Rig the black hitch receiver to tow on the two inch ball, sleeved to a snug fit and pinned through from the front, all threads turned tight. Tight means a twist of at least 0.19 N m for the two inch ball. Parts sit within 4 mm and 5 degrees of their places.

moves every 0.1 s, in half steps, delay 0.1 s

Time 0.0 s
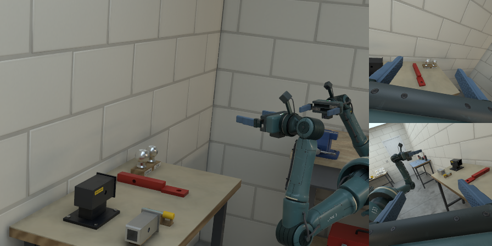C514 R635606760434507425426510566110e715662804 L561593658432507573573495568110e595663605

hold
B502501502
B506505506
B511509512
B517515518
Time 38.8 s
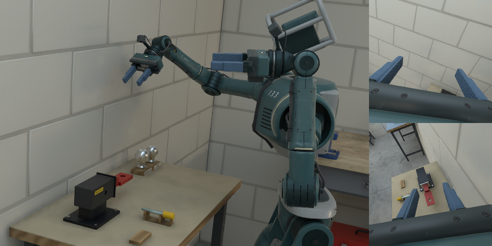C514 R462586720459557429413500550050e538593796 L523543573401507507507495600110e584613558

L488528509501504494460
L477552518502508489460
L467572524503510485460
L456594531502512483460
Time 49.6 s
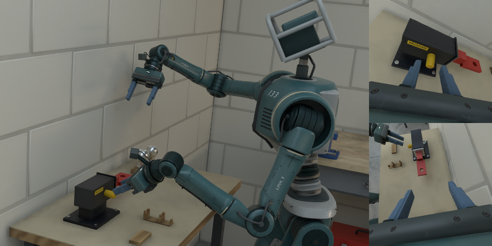C514 R469612743477581445404493528072e546596803 L467654644430556544539479590040e572659610

R529602596541474492500 L543434447480514511500
R529602596539474493500 L538438452482514510500
R529600596539474493500 L532450462485512508500
R529598596539474493500 L522466472489508505500
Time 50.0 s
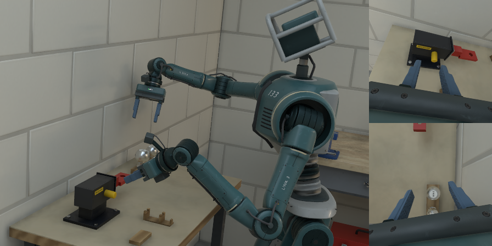C514 R475634763490594467401492507072e550599806 L476641633429557543548494588040e574655598

R526596592539476491500 L512478481493504504500
R521584581535478492500 L506490492
R518570568528482495500 L501496498
R514548548520486497500 L500500500
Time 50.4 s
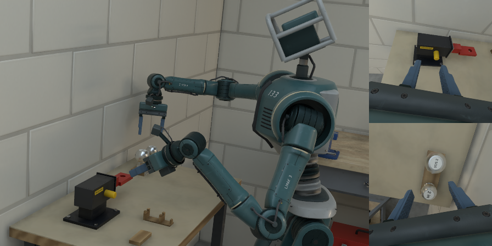C514 R480652781499600492401498489072e553601808 L479637630429557542550499586040e574654595

R509530531514492497500
R503512514
hold
R500500500
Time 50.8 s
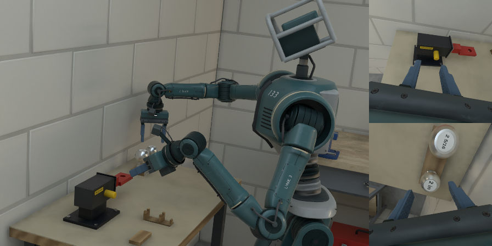C514 R481658787500600500401500484072e553602808 L479637630429557542550499586040e574654595

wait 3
R500500498
hold
R500500498
hold
hold
R500510500
R500522500500498502500
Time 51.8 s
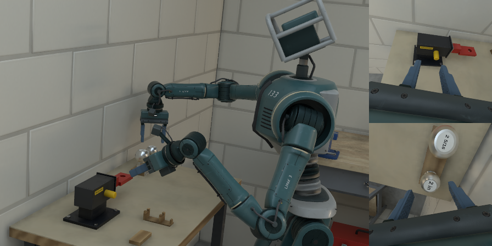C514 R481659787500600500401500484072e553602808 L479637630429557542550499586040e574654596

R502540500
R502550500
R500552500
R500546500
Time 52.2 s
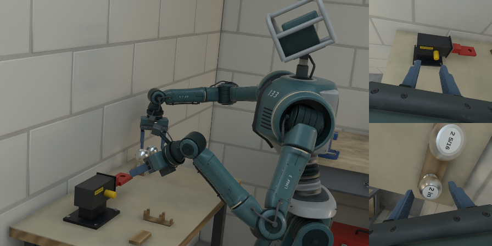C514 R481668787500600500401500483072e554606807 L479637630429557542550499586040e574654596

R500532500
R500518500
hold
R500502500
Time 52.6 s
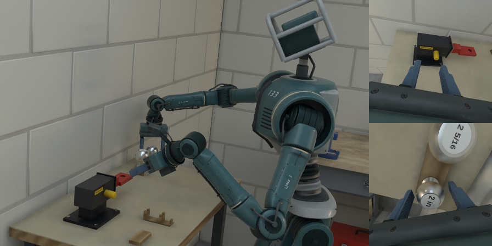C514 R481672787500600500401499483072e553607807 L479637630429557542550499586040e574654596

R500500500500500500466
hold
R500500500
hold
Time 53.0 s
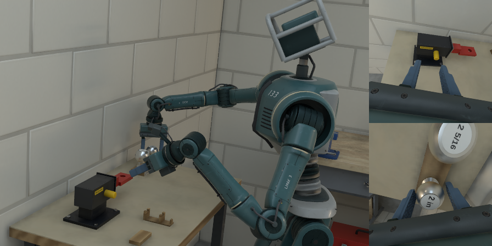C514 R481673787500600500401499483053e554607807 L479637630429557542550499586040e574654596

hold
hold
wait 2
R500494500
R500486500
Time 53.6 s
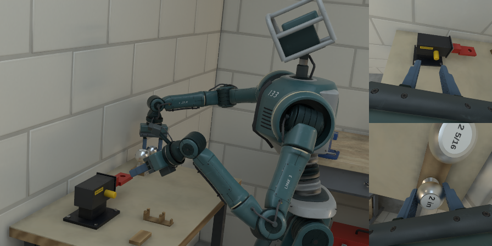C514 R481673787500600500401500483050e554607807 L479637630429557542550499586040e574654596

R500470498
R499454496
R499440486500494500500
R503430477500486500500
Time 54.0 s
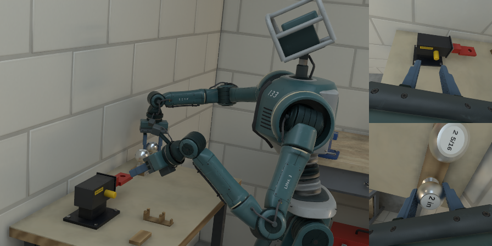C514 R481665786500600500402500482050e554605808 L479637630429557542550499586040e574654595

R502426456500476500500
R501428442500468500500
R496436425500460500500
R494444413500456500500
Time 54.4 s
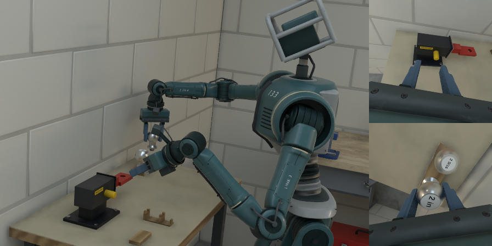C514 R482651775500600500408500461050e550601806 L479637630429557542550499586040e574654595

R489456404500454500500
R485468401500454500500
R480480400500454500500
R478488398500456500500
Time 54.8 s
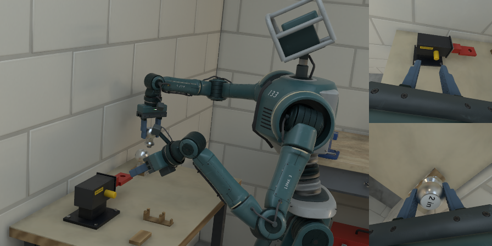C514 R479645755500600500426500433050e540600797 L479637630429557542550499586040e574654595

R475492397499458502500
R475498397499458502500
R473502397500458500500
R472506398500460500500
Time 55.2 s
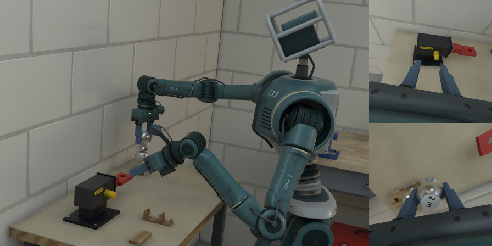C514 R474645733500600500450500413050e530600783 L479637630429557542550499586040e574654596

R472508398500460500500
R472508398500460502500
R472506400500462502500
R471506404498462500500
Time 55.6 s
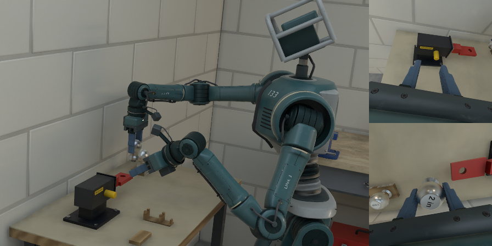C514 R468648712500600500476500403050e523599764 L479637630429557542550499586040e574654595

R475506413498466500500
R481506428500472502500
R486502452500482502500
R491498471500488500500
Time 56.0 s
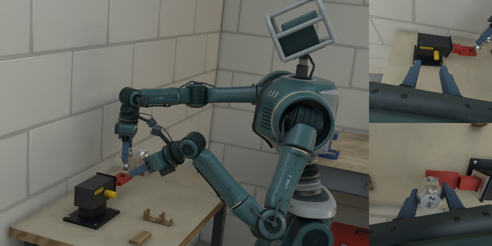C514 R464650697500600500497500400050e520598747 L479637630429557542550499586040e574654595

R497496486
hold
hold
hold
R499500502
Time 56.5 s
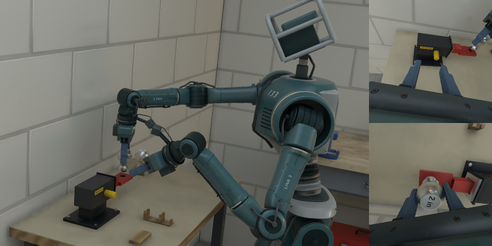C514 R463650695500600500499500400050e520598744 L479637630429557542550499586040e574654596

R499506502
R499512502498500500500
R498516500
R499516502
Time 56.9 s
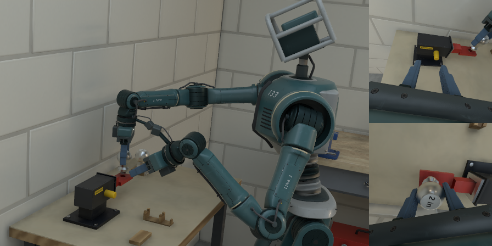C514 R463652695500600499499499400050e521599745 L479637630429557542550499586040e574654596

R500514500
R502510500
R502504500500508498500
R502502500500546498500
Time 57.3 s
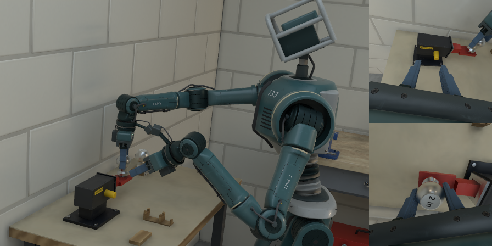C514 R463656696499600498499498400050e521600744 L479637630429557542550499586040e574654596

R500502498501588498500
R500502500501612498500
R500502500501616498500
R500502500501616498500
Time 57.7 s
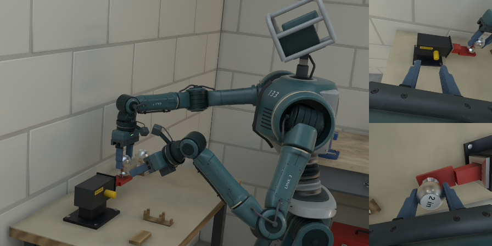C514 R463656695500600498441498419050e521601745 L479637630429557542550499586040e574654596

R500502500503616497500
R502502500503618497500
R502502500501618496500
R502502500501616496500
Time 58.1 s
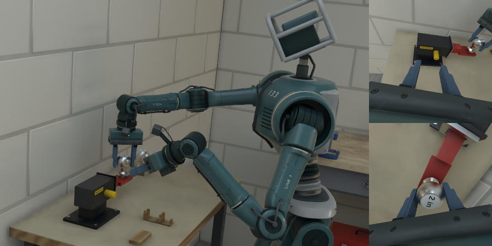C514 R463656695499600498401499490050e521602745 L479637630429557542550499586040e574654596

R502500500501616496500
R502500500501616496500
R501500498499618496500e502512491
R501500498500618498500
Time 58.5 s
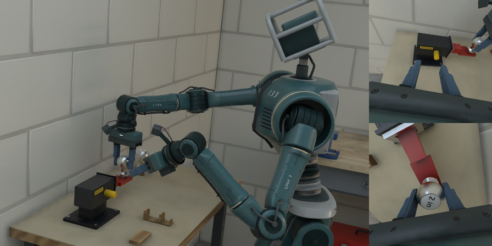C514 R462656696500600499425500566050e521603743 L479637630429557542550499586040e574654596

R501500498500616498500
R501500498500616498500
R501500498501616498500
R501500498502616500500
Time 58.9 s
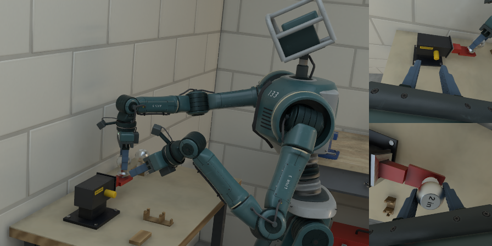C514 R463656696500600498499502600050e522605743 L479637630429557542550499586040e574654595

R501500498502616500500
R500502500502618500500
R500502498501618498500
R500502498501616498500
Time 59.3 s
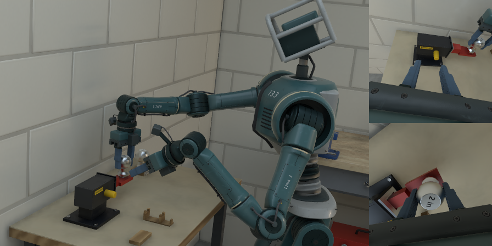C514 R463656696500600498574502567050e522606743 L479637630429557542550499586040e574654595

R500502498501616498500
R500502498501616498500
R500502498501608496500e505512486
R500502498501570496500
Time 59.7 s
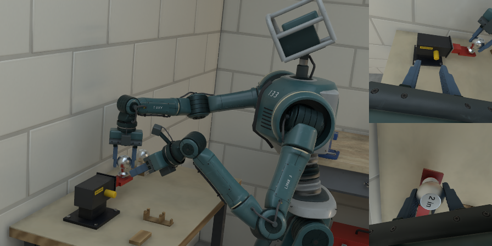C514 R463656696499600499600501492050e522608742 L479637630429557542550499586040e574654595

R500502498500528498500
hold
R499500496500500498500
hold
